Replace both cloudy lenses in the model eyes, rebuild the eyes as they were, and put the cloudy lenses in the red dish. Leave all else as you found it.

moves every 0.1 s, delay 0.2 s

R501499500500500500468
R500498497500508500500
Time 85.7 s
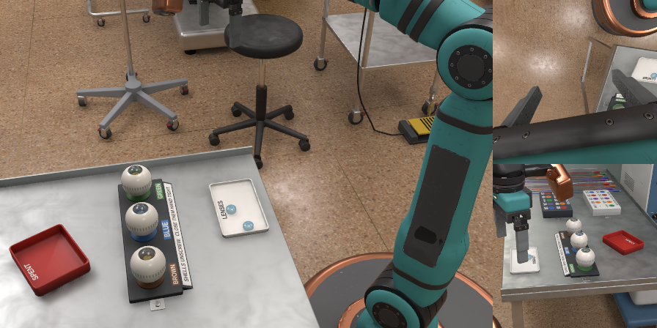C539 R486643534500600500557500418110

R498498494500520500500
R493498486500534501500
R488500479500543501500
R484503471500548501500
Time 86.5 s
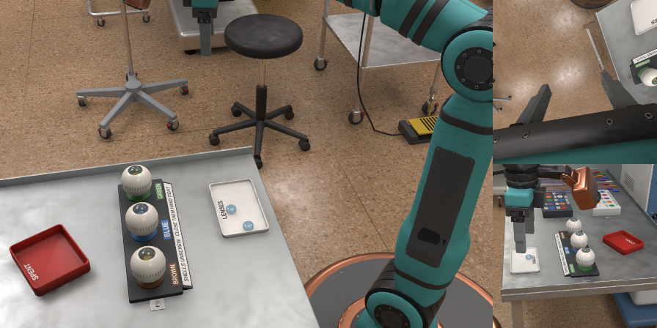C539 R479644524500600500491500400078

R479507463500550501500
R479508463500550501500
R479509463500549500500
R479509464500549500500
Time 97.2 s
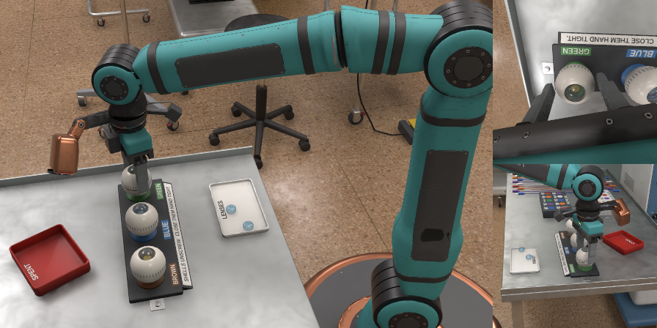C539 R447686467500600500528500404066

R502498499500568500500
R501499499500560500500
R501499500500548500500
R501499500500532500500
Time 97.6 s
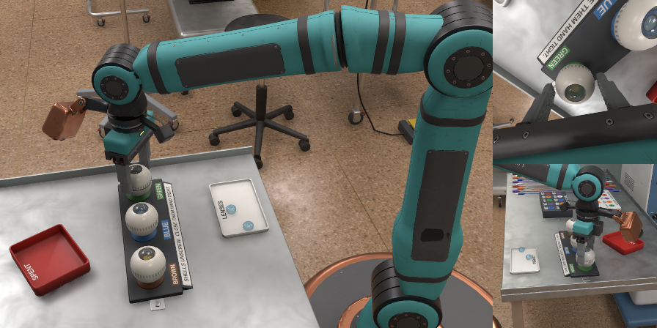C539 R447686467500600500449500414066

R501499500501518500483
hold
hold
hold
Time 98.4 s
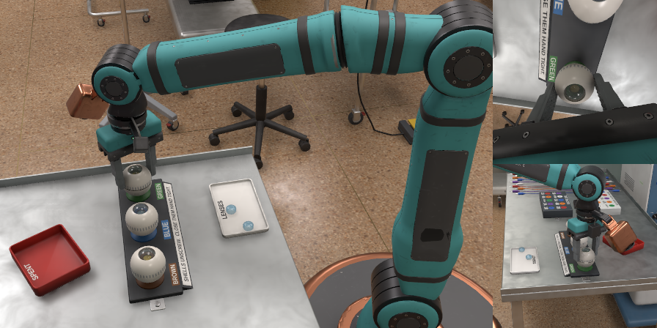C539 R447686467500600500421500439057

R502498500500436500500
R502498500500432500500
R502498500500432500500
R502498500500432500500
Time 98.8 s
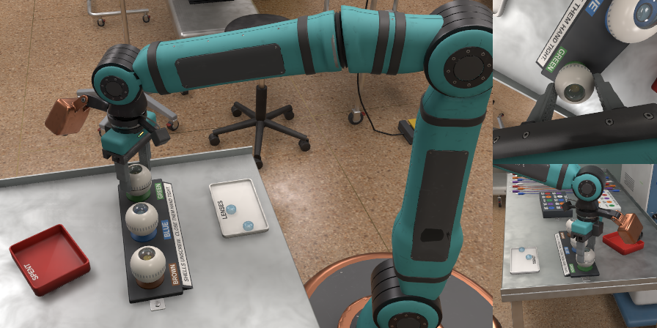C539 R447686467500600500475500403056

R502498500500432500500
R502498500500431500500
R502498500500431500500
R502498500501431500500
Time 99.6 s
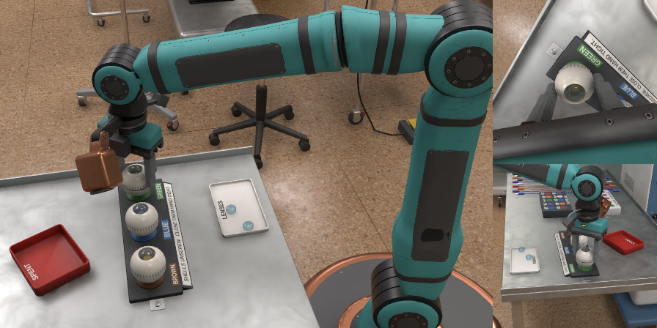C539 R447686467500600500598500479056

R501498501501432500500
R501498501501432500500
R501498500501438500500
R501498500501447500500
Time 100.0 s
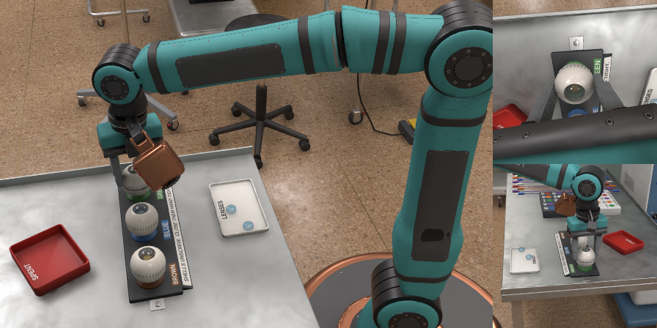C539 R447686467500600500583500556056

R501498500500464500500
R501498500500481500500
hold
hold
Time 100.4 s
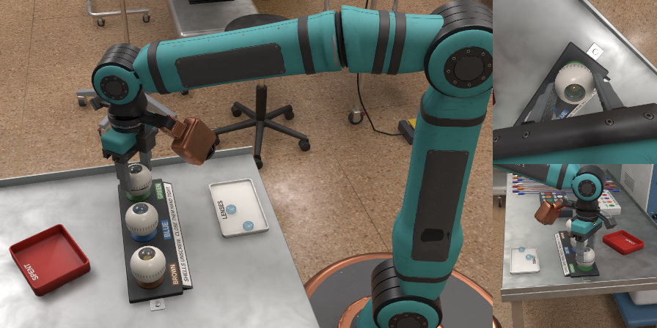C539 R448686467500600500538500592056

hold
R501498500500500501510
hold
hold
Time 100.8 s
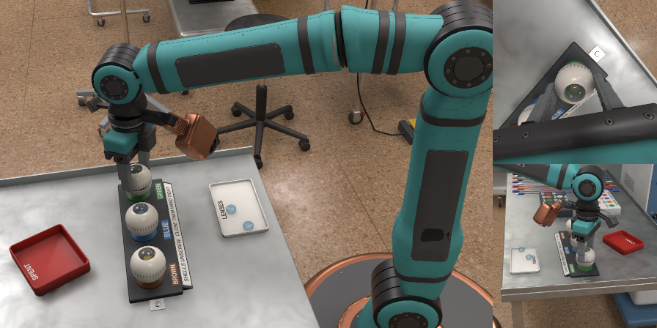C539 R448686467500600500535500593056

R501499500
R501499500500505500500
R501499500500521500500
R501499500500539500500
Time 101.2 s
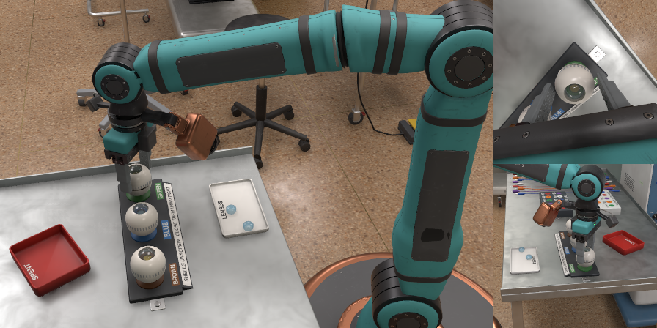C539 R447686467500600500536500593066

R501499500500555500500
R501499500500564500500
R502499500500568500500
R502498500500569500500
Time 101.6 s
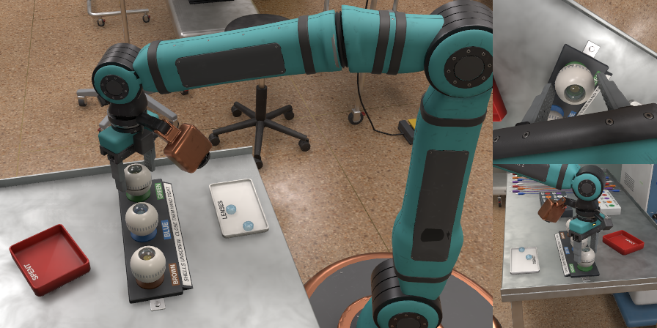C539 R447686467500600500567500575066

R502498499500569500500
R501498499500568501500
R501499499500568501500
R501499500500569501500
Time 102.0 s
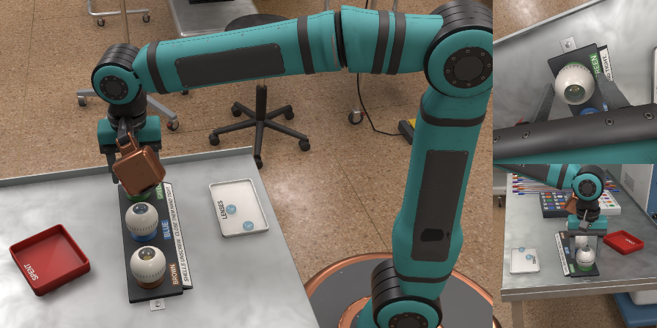C539 R447686467501600500600499503066

R502499500500569501500
R501499500500569501500
R501498500500568501500
R501498500500569501500
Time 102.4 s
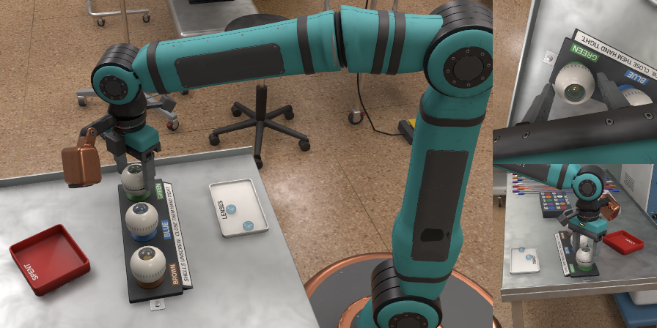C539 R447686467500600500563500422066

R501498500500569500500
R502499499500566500500
R502499499500557500500
R502499499500544501500
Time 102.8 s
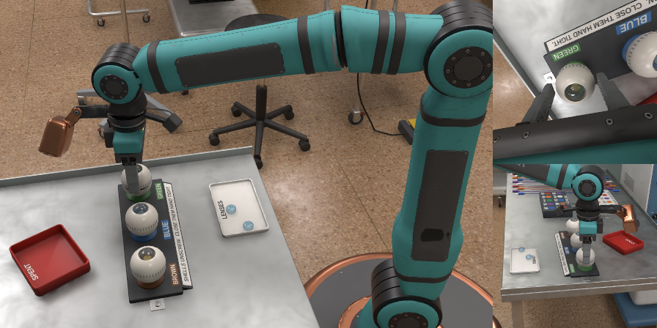C539 R447686467500600500497500400066

R501498500501528501500
R501499500501515500500
R501499500
hold
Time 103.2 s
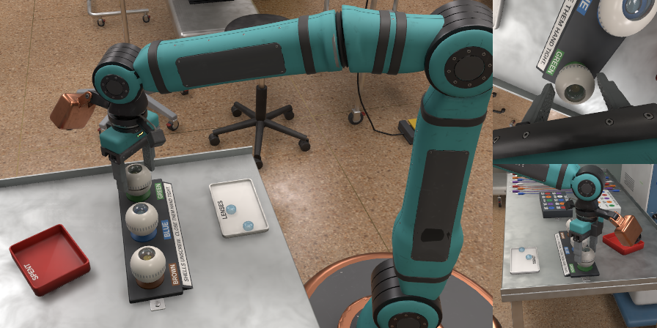C539 R447686467500600500441500420066

hold
R501498500500500500482
hold
hold
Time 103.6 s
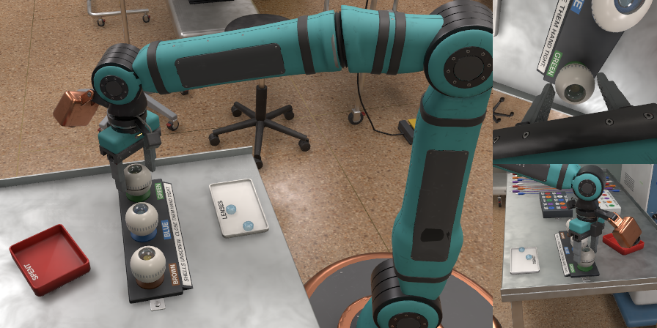C539 R447686467500600500438500421066

hold
R501499500500494501500
R501499500500478501500
R501499500500460500490
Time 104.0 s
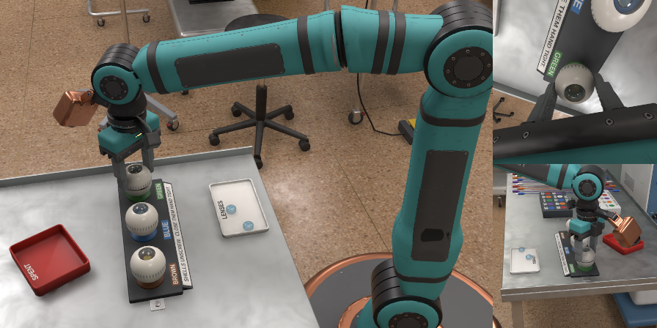C539 R447686467500600500439500421056

R501499500500444500500
R501499500500436500500
R501499500500432500500
R501499500500431500500
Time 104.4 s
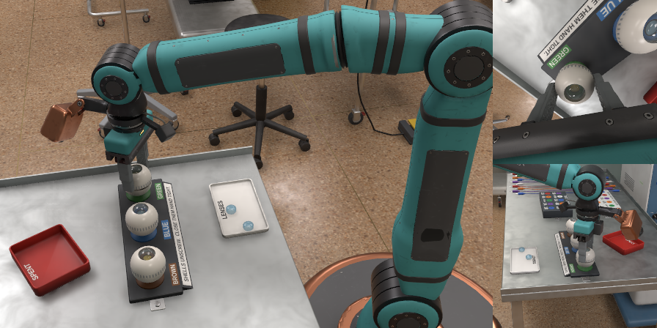C539 R447686467500600501481501402056

R501499500500431500500
R501499500500431500500
R501499500500431500500
R501499500500430499500
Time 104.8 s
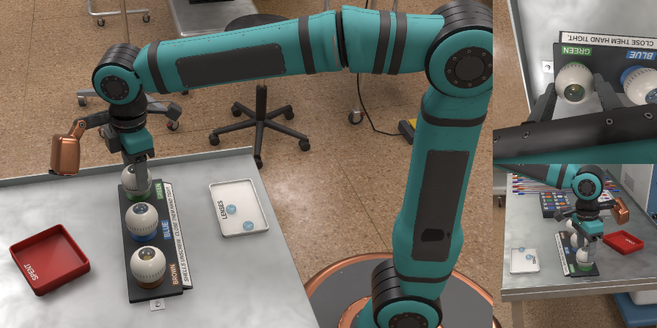C539 R447686467500600500559501419056

R501499500500430499500
R501498500500430499500
R501498500500431500500
R501498500500431500500
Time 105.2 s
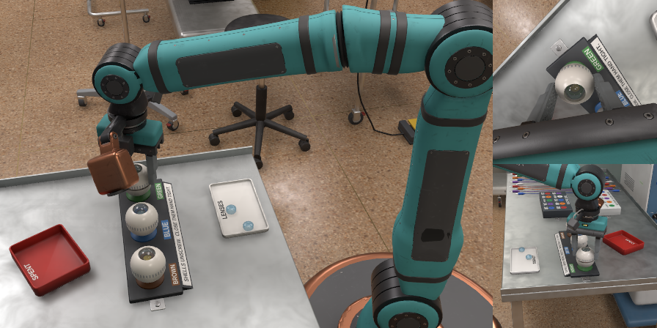C539 R447686467500600500600500499056

R501497500501431500500
R501497500501433500500
R501497500501442500500
R501497500501456500500
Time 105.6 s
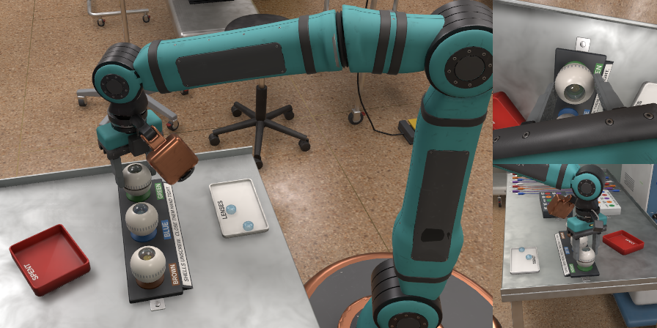C539 R447686467500600500569500572056

R501497500501474500500
hold
R501498500500497500500
hold
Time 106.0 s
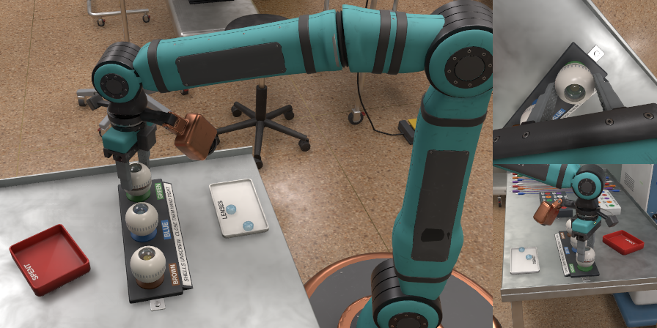C539 R447685467500600500536500593056

R502499500
R502495500
R502483499
R499471499500502500500
R494463498500505500500
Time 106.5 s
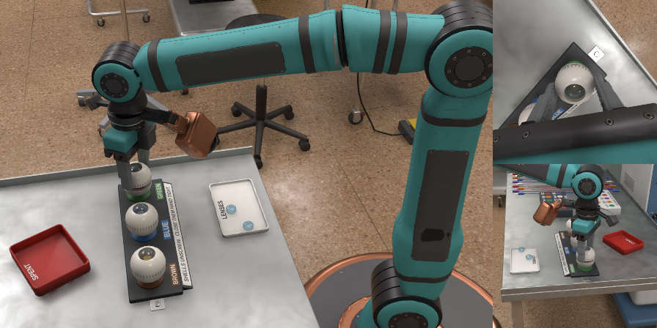C539 R447684467500600500535500594056

R485467497500508500500
R471481494500508500500
R460498491500508500500
R455516490500508500500
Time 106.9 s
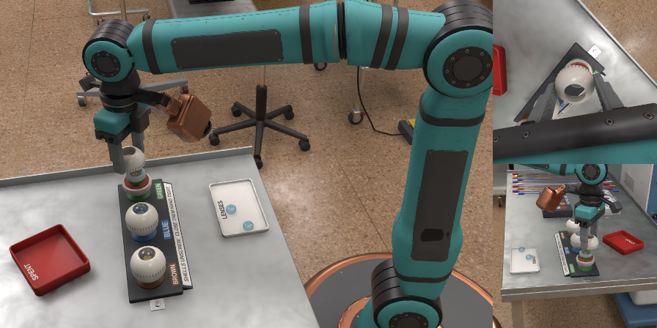C539 R443673466500600500542500591056

R457530491500509501500
R465541492500510501500
R473545494500509501500
R484543496500507501500
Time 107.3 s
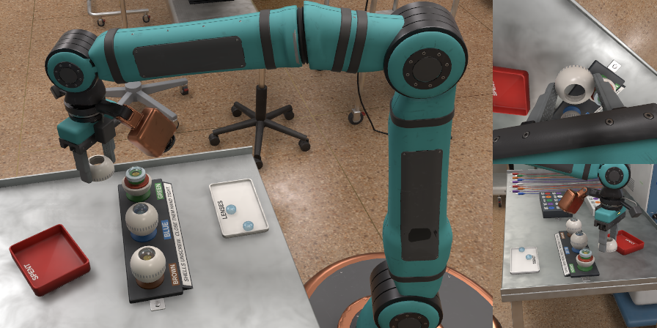C539 R429680463501600500550499587056

R492535498500505500500
R498524499
R500514499
R502508500
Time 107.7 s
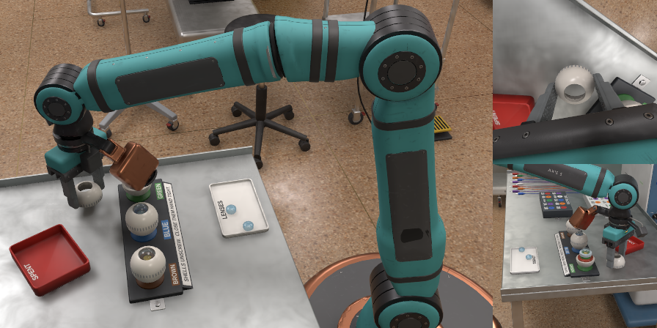C539 R423695462500600501557499582056

R502504500
hold
R501500500500500501515
hold
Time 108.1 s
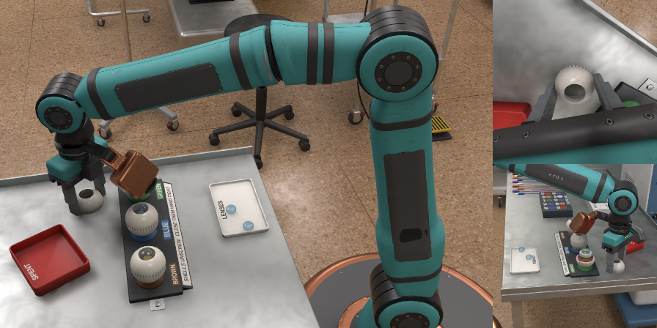C539 R423698462500600500557499582056

hold
hold
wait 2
R501489499
R502479499499499500500
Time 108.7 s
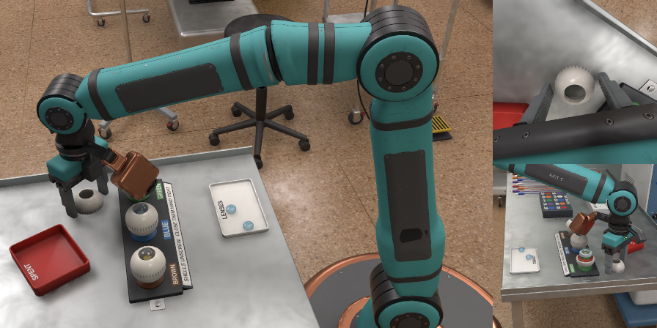C539 R423698462500600500557500582071

R503464500499495500500
R507455501500492500478
R514449503500490500500
R524449504500490500500
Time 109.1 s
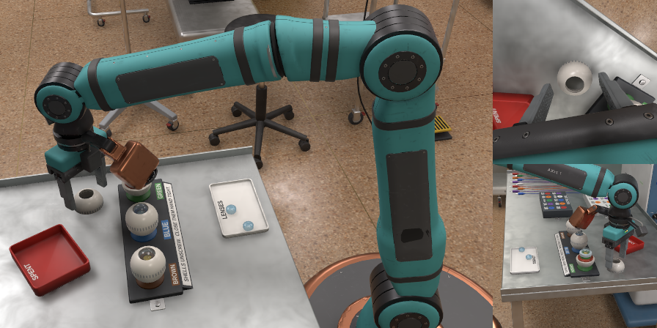C539 R424691462500600500555500584071

R536456507500491500500
R546467509500491500500
R550484510501492500500
R548498509500492500500
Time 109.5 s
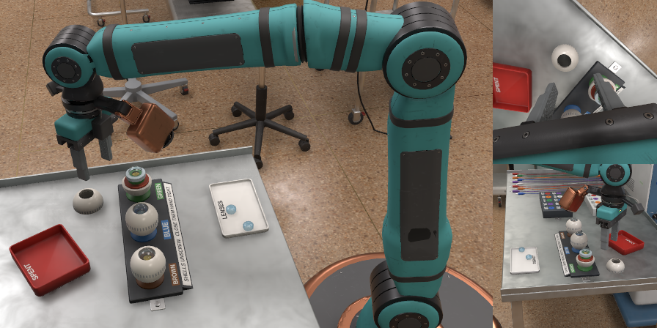C539 R434674464500600500544500590049

R536510506500493500500
R521514504
R509511501
R503505500501499499500
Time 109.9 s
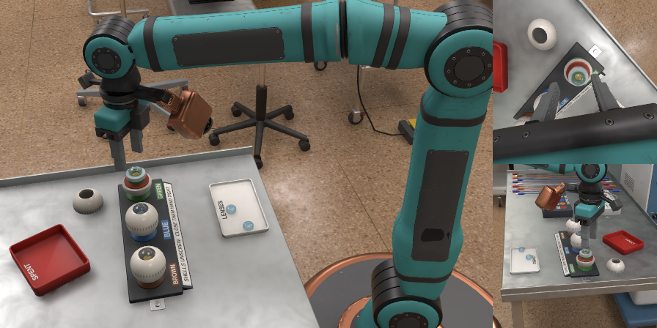C539 R447675467499600499536501593049

R502501500
hold
hold
R501504500
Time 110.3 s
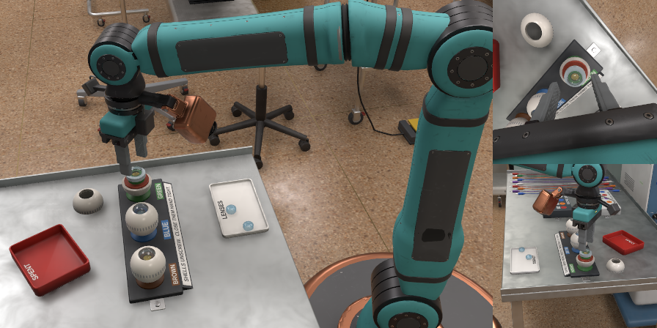C539 R447677467500600500535500594049

R501509500
R501515500
R501516500
R502512500
R502507500
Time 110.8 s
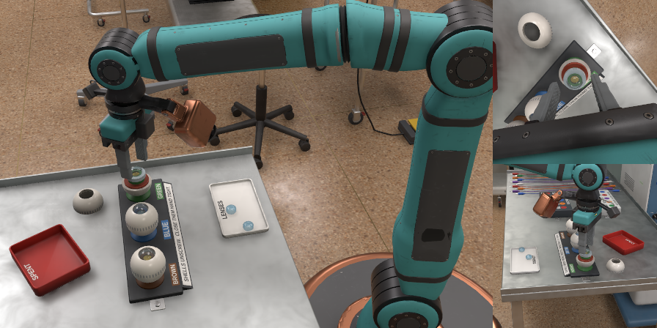C539 R447680467500600500535500594049

hold
hold
hold
R501499499500500501484
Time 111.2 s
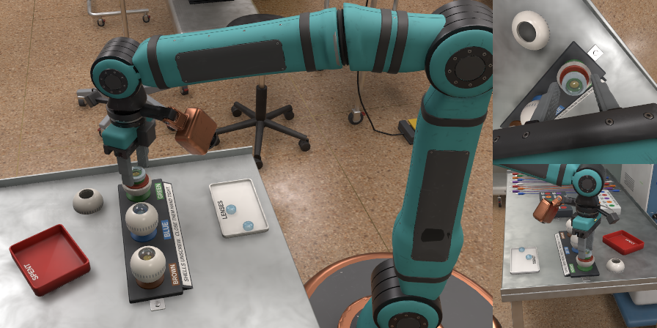C539 R448683467500600500535500594049

hold
hold
R501498500
hold
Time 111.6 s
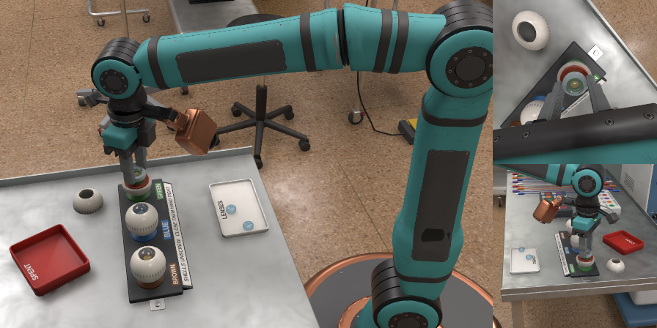C539 R448683467500600500535500594036

hold
R501489500
R503481501
R513479506500502500500
R525486514500504500500
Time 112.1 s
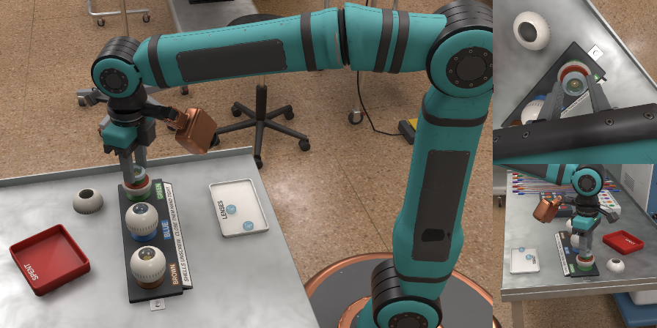C539 R447681467500600500535500594036

R539501522500506500500
R547516527500507500500
R550529528500508500500
R548535527500509500500
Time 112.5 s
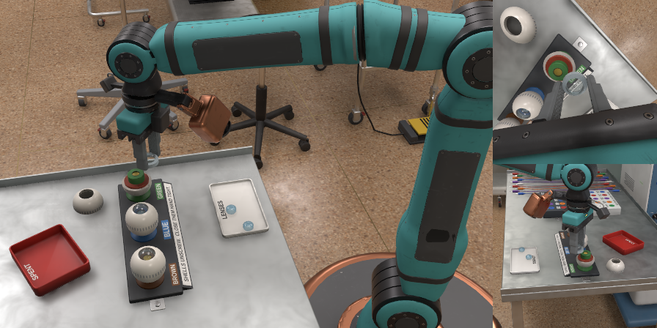C539 R458680473500600500540500592036

R539537522500507500500
R528534516500505499500
R516526509500503499500
R508517504
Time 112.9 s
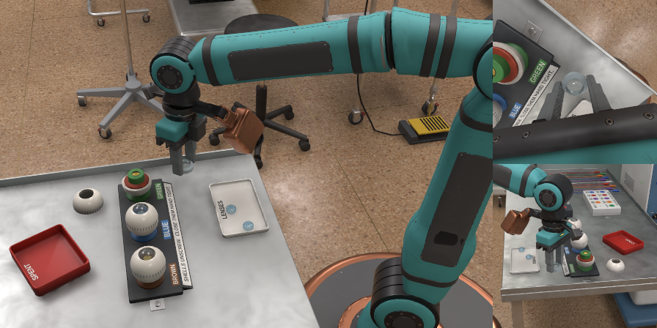C539 R471691481499600500548501588036

R503510501
R501505500
hold
R501500500501500500513
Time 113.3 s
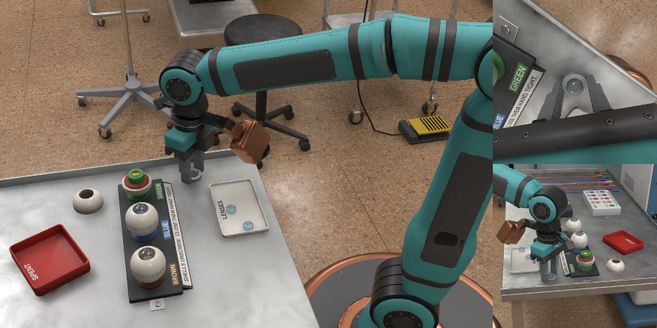C539 R473697483500600499549500587036

hold
hold
hold
hold
